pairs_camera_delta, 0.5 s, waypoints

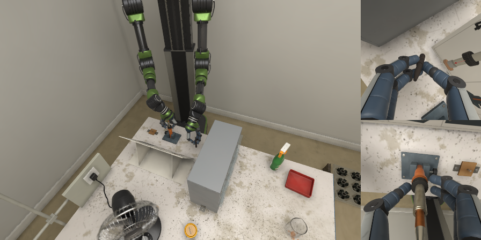R -79 43 1318, 7 66 75, -96 -14 22, 33, tips 0 -26 145, 12 24 146, -12 24 146. L 98 145 1245, 21 91 37, -90 33 -29, 0, tips 0 9 146, 12 -11 147, -12 -3 144. Base. Camera 1915, -10 -66 -74

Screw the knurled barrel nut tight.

R: position x=+2 y=-1 z=-1 rotation rx=-8.2 ry=-50.6 rz=-54.4 grip=+1 thumb thumb_x=+0 thumb_y=+0 thumb_z=+0 index index_x=+0 index_y=+1 index_z=+1 middle middle_x=+0 middle_y=+0 middle_z=+0 | L: thumb thumb_x=+0 thumb_y=-6 thumb_z=-2 index index_x=+0 index_y=+12 index_z=-5 middle middle_x=+0 middle_y=+0 middle_z=+0 | base forward=+0 left=+0 turn_left=+0.0
